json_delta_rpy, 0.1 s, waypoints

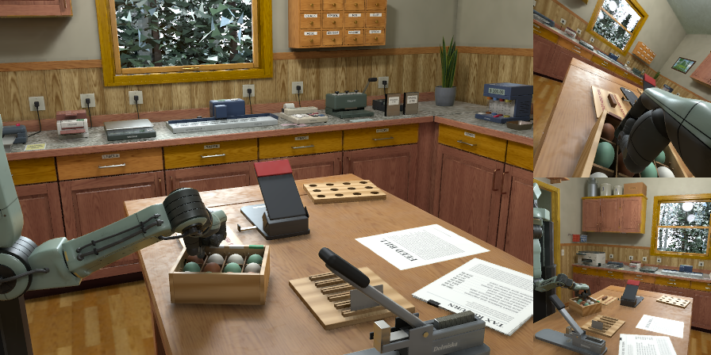R 223 405 72, -23 25 -94, -38 87 32, 0, tips 27 52 97, 23 57 149, 8 52 90, -13 48 80. Base. Camera 1026 -403 574, -58 77 -27, 80 60 -2

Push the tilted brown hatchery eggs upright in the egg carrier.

{"arm": {"position": {"x": 0.0, "y": 0.1, "z": 13.9}, "rotation": {"roll": 0.0, "pitch": -0.6, "yaw": -0.5}, "thumb": {"thumb_x": 0.6, "thumb_y": 1.1, "thumb_z": 1.0}, "index": {"index_x": 0.0, "index_y": 1.5, "index_z": 0.2}, "middle": {"middle_x": 0.0, "middle_y": 0.0, "middle_z": 0.4}, "ring": {"ring_x": 0.4, "ring_y": -0.4, "ring_z": 1.5}}}
